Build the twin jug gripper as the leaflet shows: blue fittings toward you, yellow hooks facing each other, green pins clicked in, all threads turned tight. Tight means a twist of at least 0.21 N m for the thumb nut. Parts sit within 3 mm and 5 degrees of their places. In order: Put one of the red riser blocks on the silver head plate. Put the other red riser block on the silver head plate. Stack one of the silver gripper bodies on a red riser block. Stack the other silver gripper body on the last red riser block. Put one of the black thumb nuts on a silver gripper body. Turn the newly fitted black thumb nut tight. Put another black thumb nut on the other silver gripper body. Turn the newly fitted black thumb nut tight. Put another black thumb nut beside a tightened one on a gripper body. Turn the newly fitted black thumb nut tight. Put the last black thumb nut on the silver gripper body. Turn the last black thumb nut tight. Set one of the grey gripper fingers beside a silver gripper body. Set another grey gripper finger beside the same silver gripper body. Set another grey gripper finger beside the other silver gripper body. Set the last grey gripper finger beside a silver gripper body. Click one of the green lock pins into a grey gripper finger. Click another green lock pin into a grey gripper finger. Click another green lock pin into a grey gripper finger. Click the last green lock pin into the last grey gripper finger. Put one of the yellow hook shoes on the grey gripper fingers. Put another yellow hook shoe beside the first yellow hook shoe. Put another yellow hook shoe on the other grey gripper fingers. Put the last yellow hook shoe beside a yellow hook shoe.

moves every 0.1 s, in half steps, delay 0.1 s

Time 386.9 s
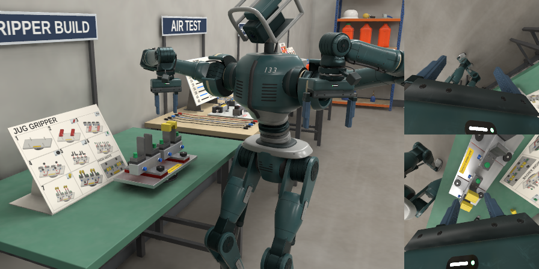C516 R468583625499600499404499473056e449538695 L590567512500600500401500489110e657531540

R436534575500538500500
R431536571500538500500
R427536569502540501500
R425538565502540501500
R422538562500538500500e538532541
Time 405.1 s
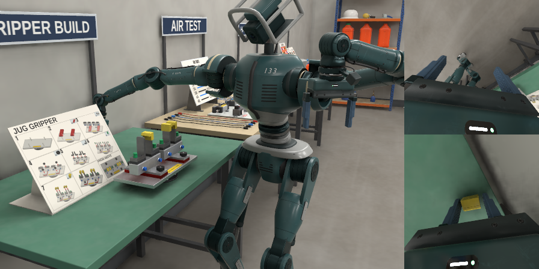C516 R376641711486598484426500567049e452560705 L590567512500600500401500489110e657532540

R500500500502500501463
hold
hold
hold
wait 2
R499500502
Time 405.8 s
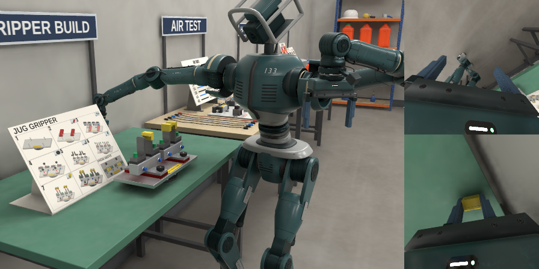C516 R376641711485598485426499567036e452559706 L590567512500600500401500489110e657532540

hold
R500498500
hold
hold
R502486501
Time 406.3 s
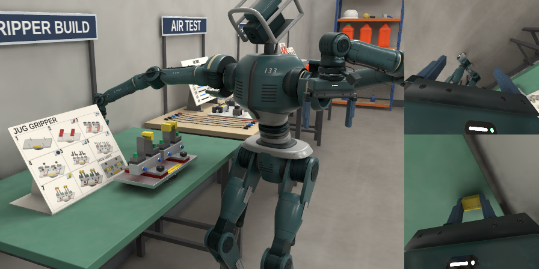C516 R376641711485598485426499567036e452559706 L590567512500600500401500489110e657532540

R505468498498498499500
R513446491
R521434486
R534426477500498500500e554492576 Le500502500
R550422467501494498500e560498572
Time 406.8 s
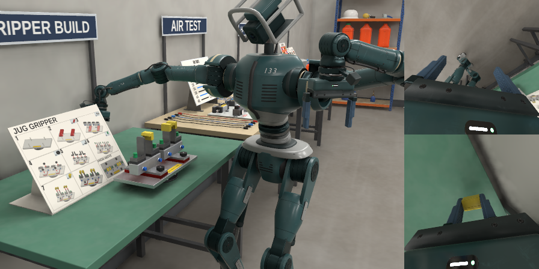C516 R379629709486598484426500567036e458555716 L590567512500600500401500489110e656532540

R562420462503494499500e557500564
R566426453500494500500e555506552
R570436445500494500500
R572442440501494498500
R572448436500494496500
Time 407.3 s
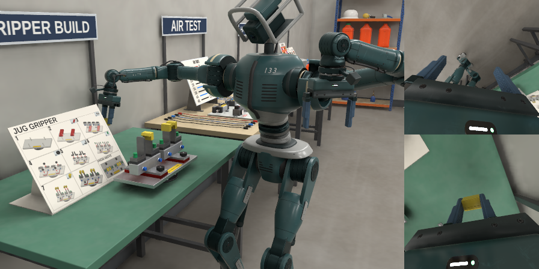C516 R394611699485598484423499564036e473555732 L590567512500600500401500489110e656532540

R572450433499492497500
R571454430499492497500e513504509
R573458427500494496500e502508501
R570460423500492496500
R567462420499492497500
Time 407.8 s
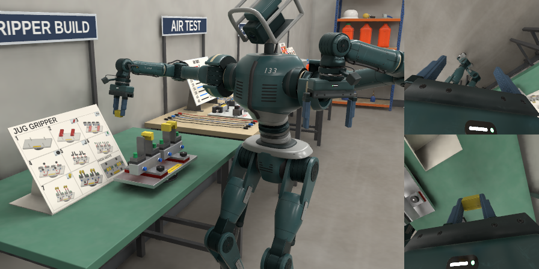C516 R412597681486598483420499560036e479556736 L590567512500600500401500489110e656532540

R566462417499492497500
R564464416501492498500
R560466416501492498500
R558468415499494497500
R555468413499494497500
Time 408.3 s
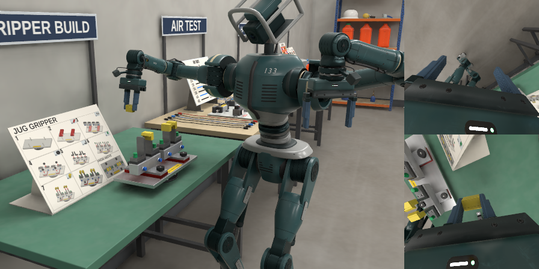C516 R430586657487598482416499555036e473554731 L590567512500600500401500489110e656532540

R554468411501492498500
R550470409501492498500
R547472407498494499500
R545472406498494499500
R544474403500492500500e451474411
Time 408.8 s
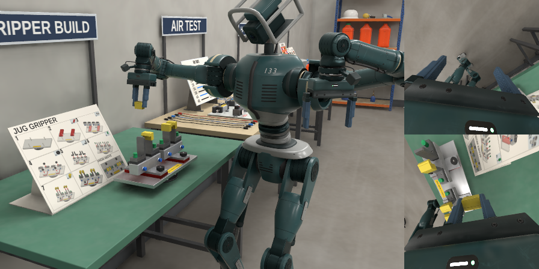C516 R444578632489598481413500550036e458550715 L590567512500600500401500489110e656532540

R540474402500492500500e456468404
R534474401500494500500e464464402
R532480400500494500500e471474398
R529482398498494499500e480476398
R524494403498494499500e488484404
